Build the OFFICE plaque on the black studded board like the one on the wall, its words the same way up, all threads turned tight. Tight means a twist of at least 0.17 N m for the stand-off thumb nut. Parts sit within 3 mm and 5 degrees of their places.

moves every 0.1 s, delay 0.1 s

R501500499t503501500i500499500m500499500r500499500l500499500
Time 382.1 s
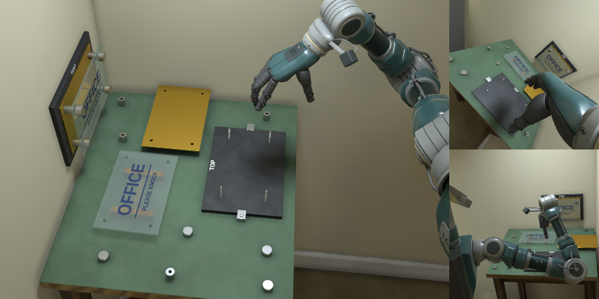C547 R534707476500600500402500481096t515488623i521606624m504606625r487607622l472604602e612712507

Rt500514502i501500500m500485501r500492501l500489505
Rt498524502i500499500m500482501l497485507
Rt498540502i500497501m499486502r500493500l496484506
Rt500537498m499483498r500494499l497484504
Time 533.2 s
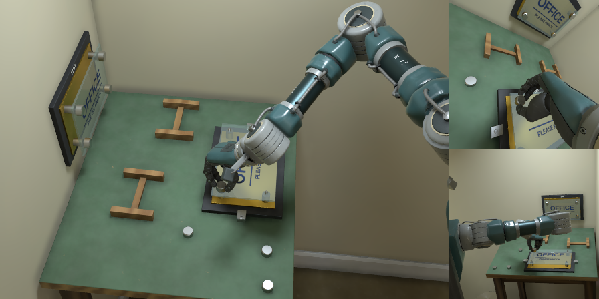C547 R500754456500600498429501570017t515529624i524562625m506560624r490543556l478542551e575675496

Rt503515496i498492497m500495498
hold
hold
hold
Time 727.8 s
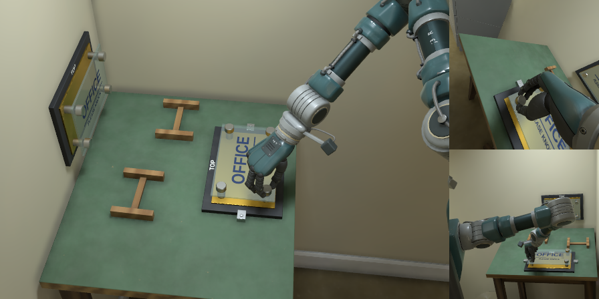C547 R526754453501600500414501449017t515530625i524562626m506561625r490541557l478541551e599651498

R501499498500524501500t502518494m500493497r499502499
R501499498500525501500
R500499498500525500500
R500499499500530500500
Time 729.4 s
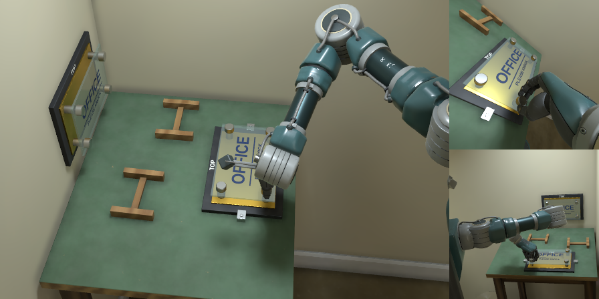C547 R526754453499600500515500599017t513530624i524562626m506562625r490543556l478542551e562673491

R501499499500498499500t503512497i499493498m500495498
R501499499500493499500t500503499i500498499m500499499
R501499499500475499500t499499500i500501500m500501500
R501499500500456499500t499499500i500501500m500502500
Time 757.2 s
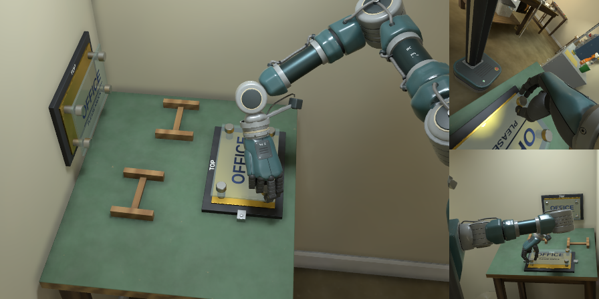C547 R527754453501600499529499404026t515526625i524567625m506568626r490540566l478539559e584668498

Rt500504500i500498501m500496500
R501499498t500506500i500496501m500494500
R500499497500501500500i500495500
R500499497500503500500t500501500i500493500m500499500
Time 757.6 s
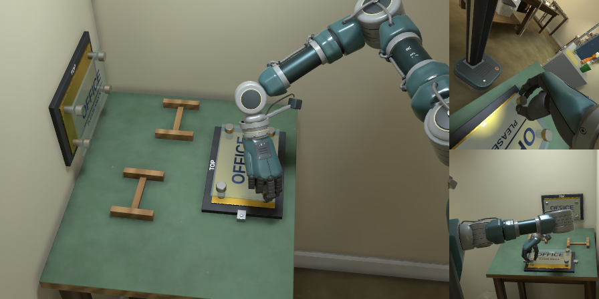C547 R527754453501600500529499404021t515529625i524565626m506564626r490540566l478539559e583668498

R500499498500504500500i500493499m500500499
R501500499500504501500t500507498i500498499m500496498
R501500499500509501500t500515496i499496498m500493498r500501498l501501498
R501499499501529500500t500514496i499497498m500494498r500500497
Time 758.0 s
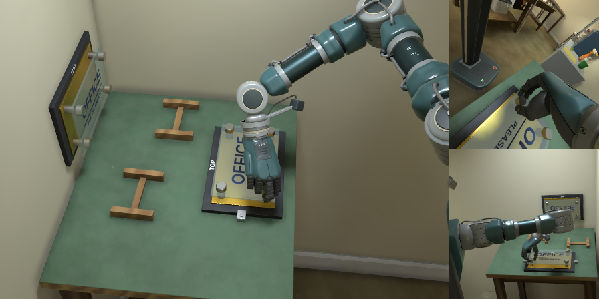C547 R526755453501600500524500403019t516528625i524562626m506563625r490540566l478539559e584668498

R501499498500549500500t501512497m500496499r500500497l501501497
R501499499500558500500t502513496i499495498m500496498r500500497
R501499499500556500500t502515496i498494498m500494498r500500497l500500498
R500499499500540501500t503517495i498493498m500493497r500500497l500500498
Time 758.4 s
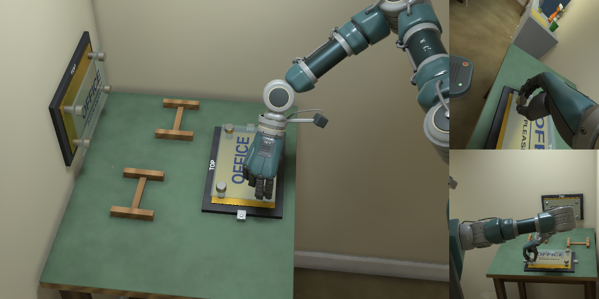C547 R526755453502600500460501409017t515530624i524562625m506562625r490540562l479540556e594661499

R500499498500523501500t503518495i498492498m499491497r500500497l500500498
R500499498500512500500t503519494i499491497m499491496r500501497l500501498
R500499498500510500500l500501498
R500499499500510500500r500501498l500501498
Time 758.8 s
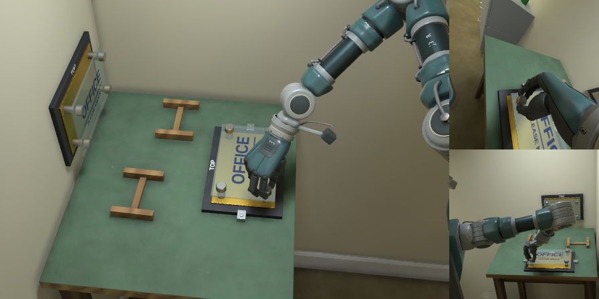C547 R526755453502600499432500427017t515530624i524562625m506562625r490541558l478541553e598654498

R500499499500510500500
R500499498500509501500
R500499499501509501500r500501499l500501499
R500499499500510500500
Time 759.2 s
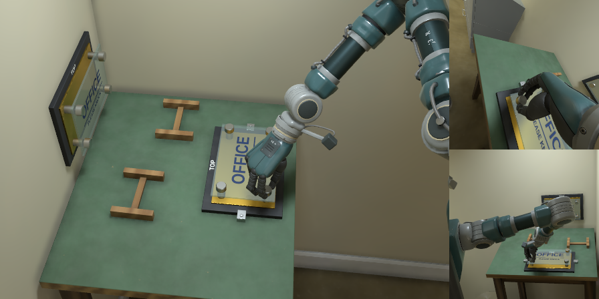C547 R526755453501600499423500436016t515530624i525562625m506562625r490541557l478541552e596650498

R501499497500510500500e495492498
R501499497500510500500r499501499
R501499497500510500500e512511504
R502499498499511500500
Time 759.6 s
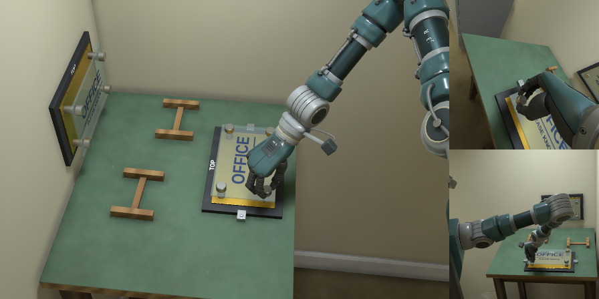C547 R526755453502600499416501446016t515531624i525562625m506562625r490542556l478542551e595648497

R502500498500516500500
R502500498500522500500e518520504
R502500498500525500500t504518494i497491497
R502500499500526500500
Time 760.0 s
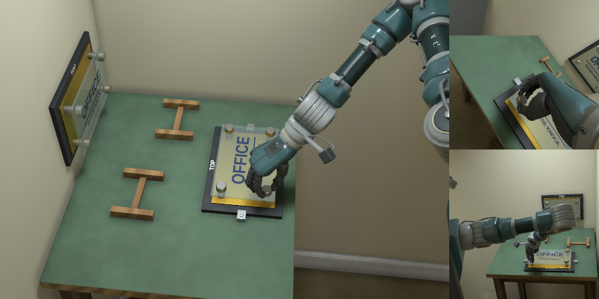C547 R526755453501600499405501469016t514531624i525562625m506563625r490543556l478542551e602655499

R501500499500528500500
R501500500500540500500t505517495i498490497m500490496
R499499501501552500500
R499499501501560500500
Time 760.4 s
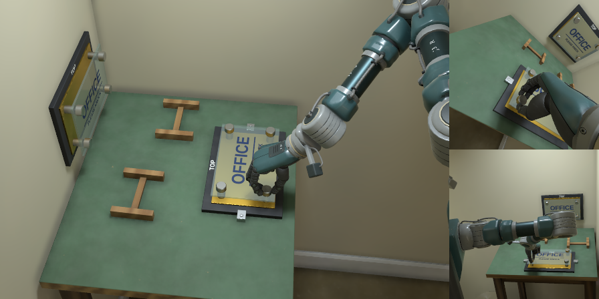C547 R526754453501600498401501517016t516531624i524563625m506562625r490543556l478542551e603662499

R499499500501562500500
R500499499500563500500
R500499499500563500500t501518494m500493497
R500500499500563499500
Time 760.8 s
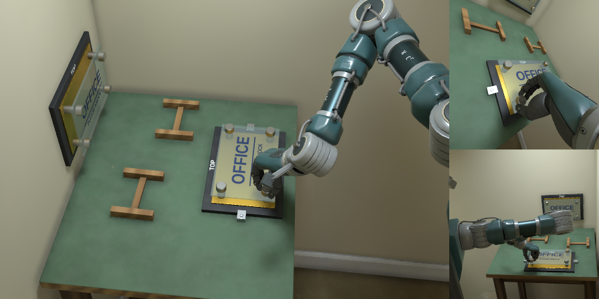C547 R526754453499600498449501586017t517530625i523562625m506561625r490543556l478542551e582671498

R500500498501561498500
R501499498501541499500
R501499498500518499500
hold
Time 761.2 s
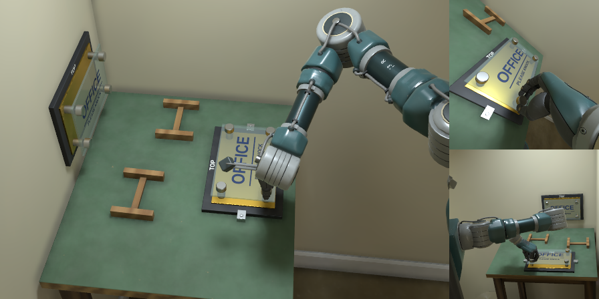C547 R526754453499600500514500599017t514530624i523562625m506562625r490543556l478542551e564675491

hold
hold
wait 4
R501499499500498500500t502510498i499495499m500495498
R501498499501493500500t500501500i500499500m500499500
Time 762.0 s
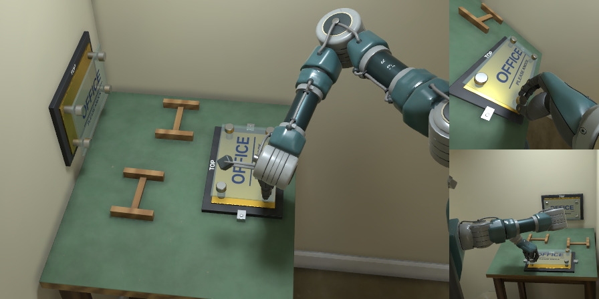C547 R526754453500600499515501599017t515530624i523562625m506562625r490543556l478542551e564676491

R501498499501475500500t500499500i500501500m500501500
R501499500500457500500t500499500i500501500m500502500
R501499500500446500500t500498500i500502500m500502500
R501499499500444501500t500498500i500503500m500502500
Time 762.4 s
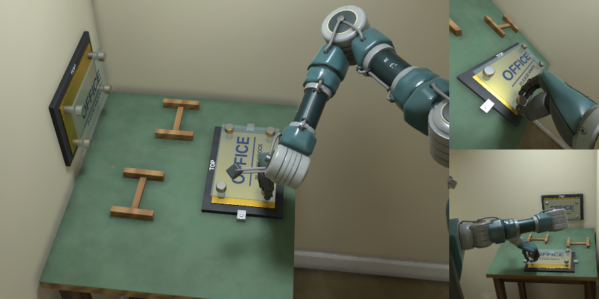C547 R526754453500600500483501599021t515528625i524564626m505564626r490543556l478542551e569675494

R501499499500443501500t499497500m500502500e558483516
R502500499500443500500t499498499
R502499499500444500500t499499500m500502500r500498503l500499501e561481508
R502499499499444500500r501497503l501497503
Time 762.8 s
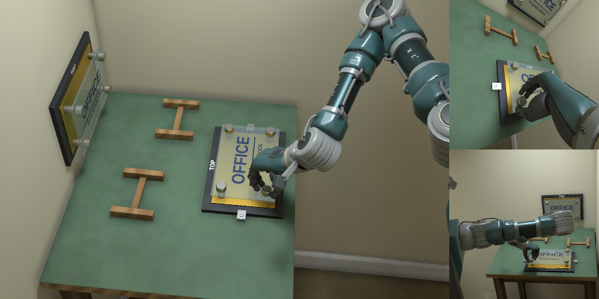C547 R526754453501600500418501557026t515525625i524567626m505566626r490543556l478542551e590668499

R501500499499448501500t500501500r500499506
R501501500499452500500m501500500r500500504l501498503
R500500500499462500500r500499503l500500505
R499499500499475501500r500500502
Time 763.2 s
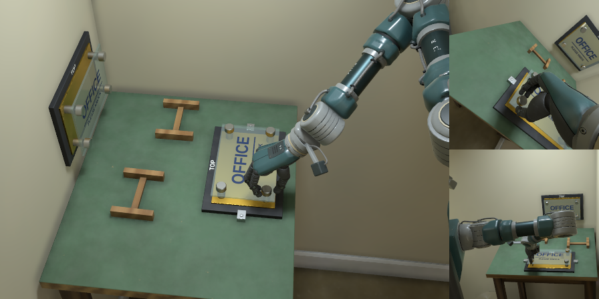C547 R526754452501600500401501487026t515526625i524567626m506567626r490540561l478539554e604660499

R499499500499485501500r500500502
R500499499500489500500r500500502e494492499
R501500499500490500500r500500502
R501500498500489500500r500500502l501500501e490491498
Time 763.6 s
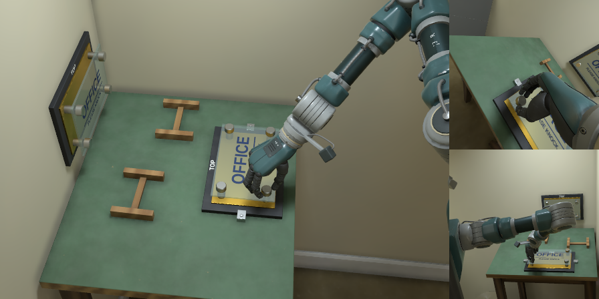C547 R526754453501600499408501460026t515526624i524567626m506567626r490540564l478540558e601654498

R501501499500489500500
R501500499500489500500l501499501e485487496
R501500499500490500500
R501500499501490501500
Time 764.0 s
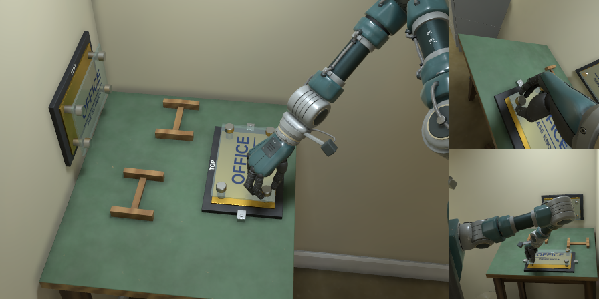C547 R526754453501600499415501447026t515526624i524567626m506567626r490540566l479539560e597649497

R501501498501487500500e501508502
R502501497500481500500
R502500497499476500500
R502500497499474500500
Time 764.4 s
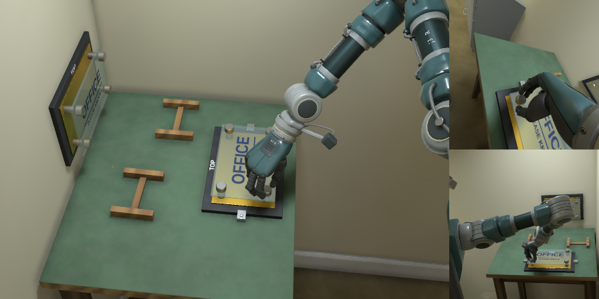C547 R526755453501600500427501432026t515526624i524567626m506567626r490540566l479539560e597651498

R501499498500472500500
R501499498500462500500
R500500499500451500500
R500500499500445500500
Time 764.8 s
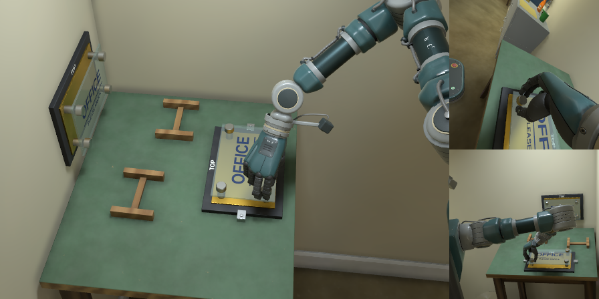C547 R527754453501600500462500408026t515526624i524567626m506567626r490540566l479539560e596659499

R501500500500447500500
R501499500500465500500
hold
R502499500501498500500
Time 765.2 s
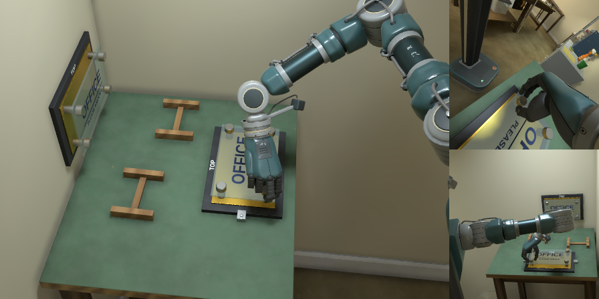C547 R526755453501600499528499404026t515526624i524567626m506567626r490540566l479539560e584668498

hold
R501500499t500503500i500496500m500496500
R500500498t500505500i500494500m500494500
R500500497501501500500t500505500i500494500m500494500
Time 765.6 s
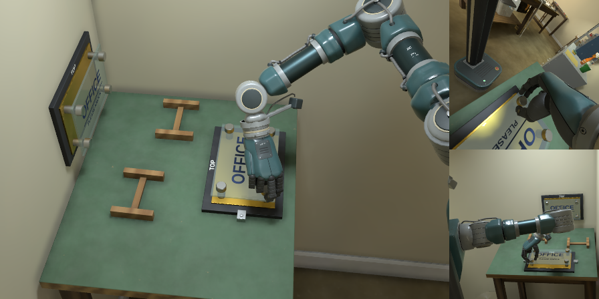C547 R527754453501600500529499404025t515527624i524566626m506566626r490540566l479539560e584668498

R500499497501503500500t500499500i500494500m500499500
R500499498500504500500t500505499i500497499m500497499
R500499499500504500500t501513496i499496498m500495497r500501498l500500498
R500500499500507501500t501515496i499495498m499494497r500500497
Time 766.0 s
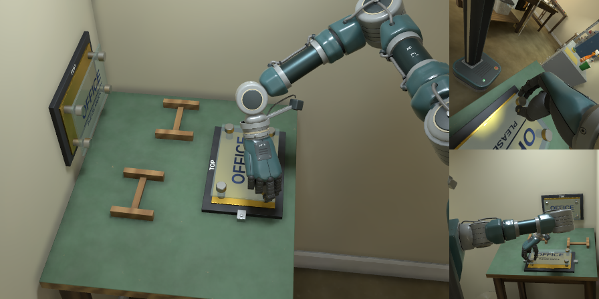C547 R527754453501600500526500404020t515527625i524561626m506563626r490540566l479539560e584668498

R501499498500526501500l501500497
R501499498500548500500t500514496i499493498m499493498r500500497
R501499499500559500500t500516496i498493498r500500497l501501497
R500499499500557500500t501513496i499494498m500494498r500500497
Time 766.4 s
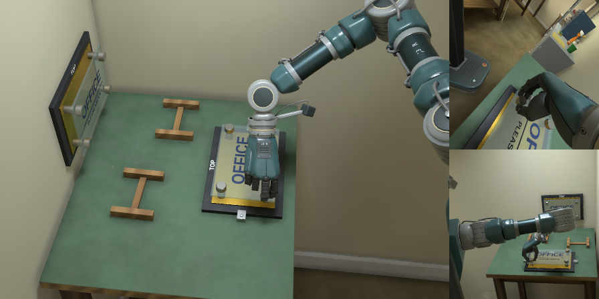C547 R526755453501600500492500400017t515529624i524561626m506562625r490540563l479539557e590663499

R500499499500542501500r500500497l500500498
R500499499500524501500t502515496i499493498m500492497r500501497l500500498
R500499499500513501500l500500498
R500499499500509500500r500501498l500501498
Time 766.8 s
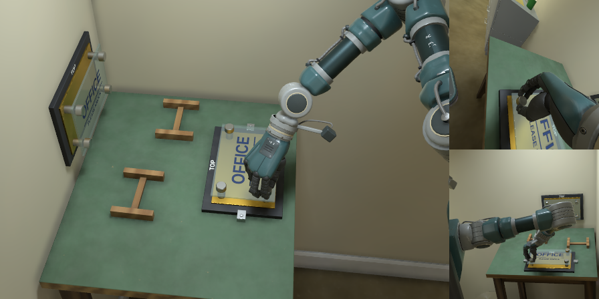C547 R527755452501600500437500423017t514529624i524561626m506562626r490540559l479539554e597654498

R500499499500509500500
R500499499500509500500r499501499l500501499
R500499499500509500500
R500499499500509500500
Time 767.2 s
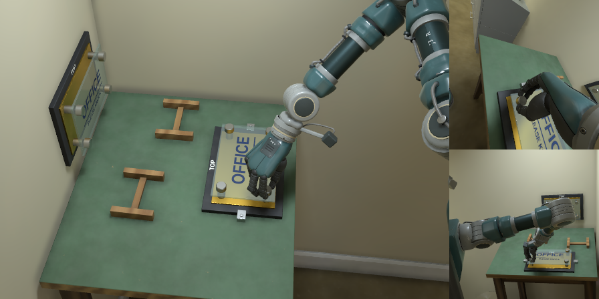C547 R527755452501600499427500432017t515530624i524561626m506562626r490541557l479540552e597651498

R500500501501509500500i498492497r500501499l500501499
R500499499501509500500t502516495
R502499497500508500500t501517494i498490496m500491496r500501499e491489496
R502500497499508500500
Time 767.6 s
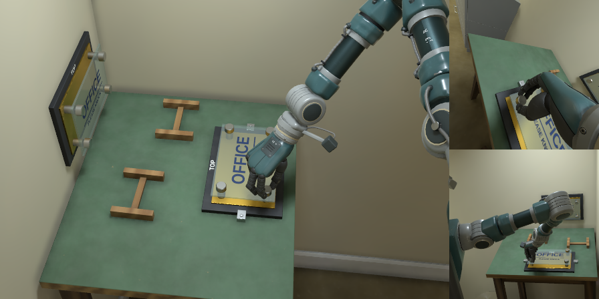C547 R527755453502600499419501441017t516530624i524562626m506563626r490542556l478542551e592645496

R502499498499509500500t501517495r500501500
R502499498500510500500i498491497
R502500498501514500500e518519505
R502500499501520500500
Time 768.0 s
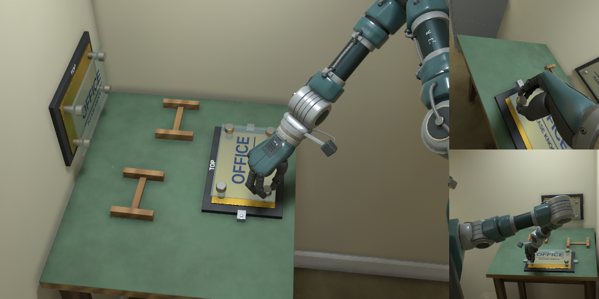C547 R527755453502600498413500452017t515530624i524562625m506563626r490543556l478542551e598650498

R502500499500524500500
R502500500500526500500
R502500500500526499500
R502500500500535499500
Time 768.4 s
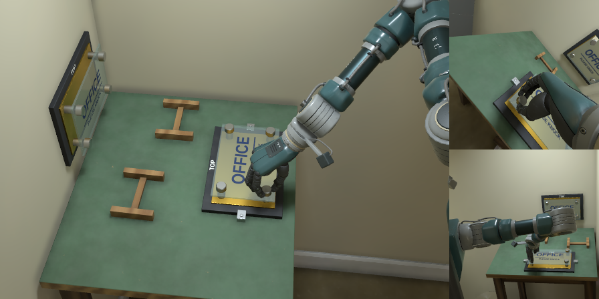C547 R526754452501600499402500480017t515531624i524562625m506563626r490543556l478542551e605659499

R501500501501549500500
R500499501501559500500
R500499501500562500500
R500499500500563500500
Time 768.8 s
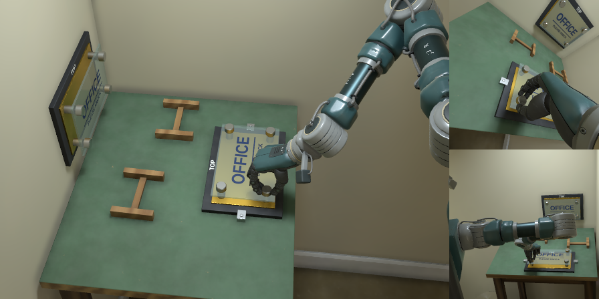C547 R526754453500600499409501541017t515530624i524562625m506563625r490543556l478542551e597667500

R501499500501563500500
R501500499501563499500
R502500499500562499500
R502500499500548499500
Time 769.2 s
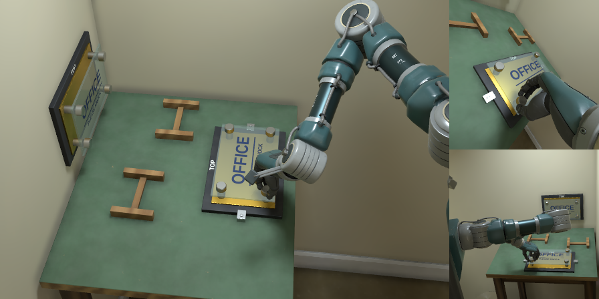C547 R526754453499600499473501596017t515530624i524561625m506562625r490543556l478542551e571673495

R502500499500524499500
R503500499500507499500
hold
hold
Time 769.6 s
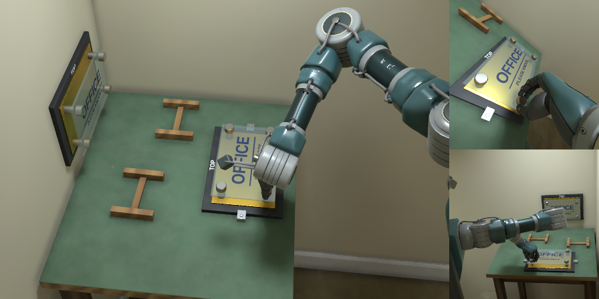C547 R526754453499600499516501599017t515530624i524561625m506563625r490543556l478542551e564675491

Rt503517495m500492497
R502500499500497500500t501508498i499496499m500496499
R501500499500492500500t500499500i500501500m499500500
R501500499500475500500m500501500
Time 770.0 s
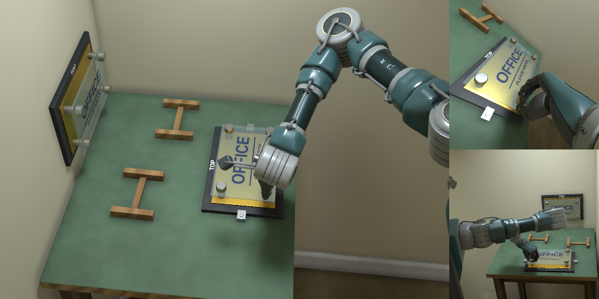C547 R526754453499600500514501599018t516530625i524562626m506563626r490543556l478542551e564675491

R501500499500456500500t499498500i500501500m500502500
R501500499500445500500t499498500i500502500m501503500
R501500499500443500500t499497500i500503500m500504500
R501500499500443501500t500497500i500503500
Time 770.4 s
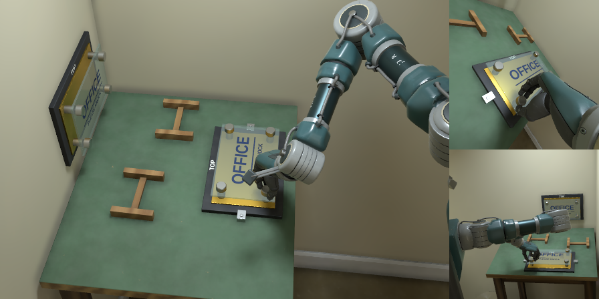C547 R526754453500600499455501590023t515527625i524564626m506565625r490543556l478542551e573673495

R501500499500443501500i500503500e562483513
R501500499500443501500i500503500
R501500499500444501500
R501501500500448500500
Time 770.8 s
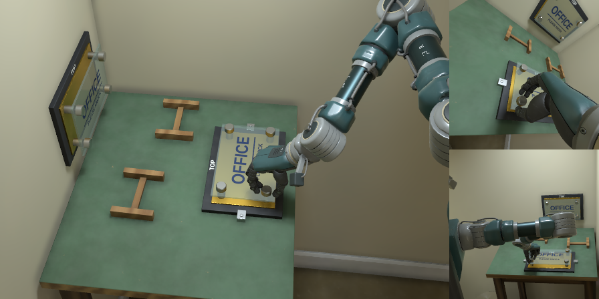C547 R526754452501600499405501531028t515525625i524567625m506567625r490543556l478542551e596667500

R501501499499453500500t500501500
R500500499499461500500i501500500e504480498
R500500499499474501500i501499500
R499500500499485501500
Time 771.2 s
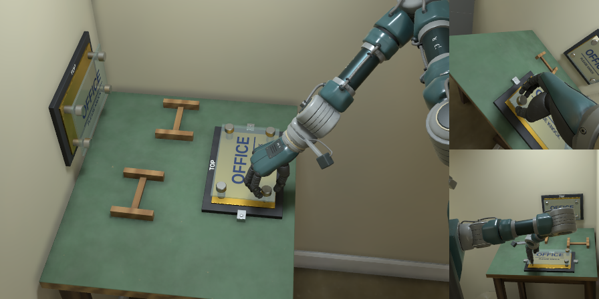C547 R526755452501600500404501471027t515525625i524568625m506567625r490543556l478542551e604658499

R500500499500489500500r500499501l500500501
R500500499500490500500
R501500498500490500500r500500501
R501500499500490500500i499500500e487487497
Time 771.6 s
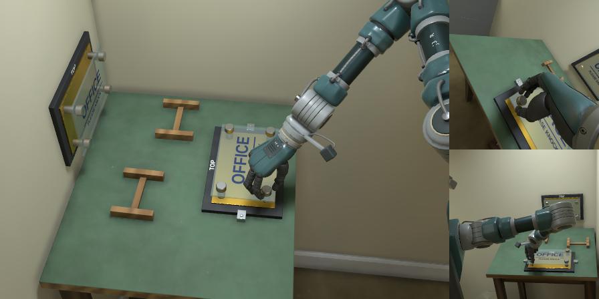C547 R526755452501600499410501456027t515525625i525567625m506568625r490542557l478542552e601654498

R501500499500489500500e487487497
R501500499500489500500
R500501500500490501500r500499501l500499501
R500501498500490500500r500500503l500500503e495501500
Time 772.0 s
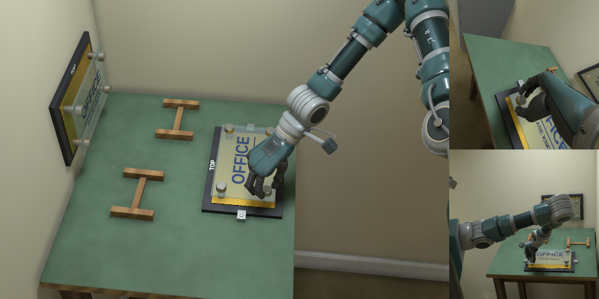C547 R527755453501600499418501443027t515525625i524567625m506568625r490543557l478542552e596648497

R501501498500486500500r500498506l501498504
R502501497500479500500t499501500
R502501497500474500500l501499502
R502501497499472500500
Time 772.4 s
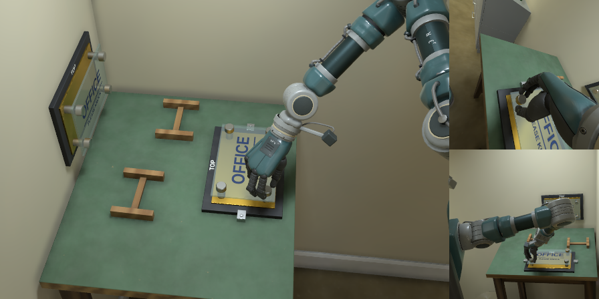C547 R527755453501600500433500426026t516527625i524567625m506568625r490541563l478540556e597652498

R501501498500465500500t498499500
R500501498500454500500
R500501499500446500500
R501500499500443500500t498498500
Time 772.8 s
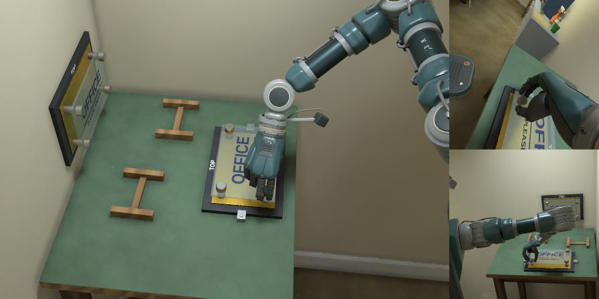C547 R527755453501600500480500402026t516527624i524567625m506568625r490541563l479540557e594660499

R501500499500456500500
R500500499500478499500t498498500
hold
hold
